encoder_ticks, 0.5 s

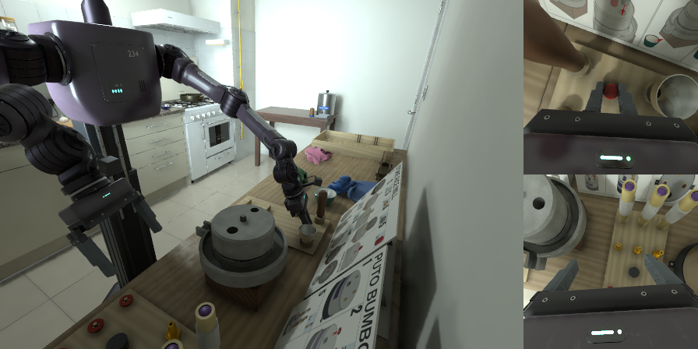R joints 66 78 -79 117 -52 -20 -74, 505 -292 223, 49 13 -86, 26 -97 0, 110. L joints 61 15 -84 36 -41 -26 -68, 693 199 30, 42 11 -90, 26 -97 0, 24. Torso joints 844. Base. Camera 887 -483 537, -45 79 -42, 87 49 1
2803,2931,1153,3382,1454,1815,1201,110,2743,2220,1098,2458,1577,1748,1277,24,844,0,0,2048

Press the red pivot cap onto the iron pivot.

2803,2932,1153,3382,1455,1816,1201,110,2791,2304,1117,2682,1470,1693,1322,0,844,0,0,2048
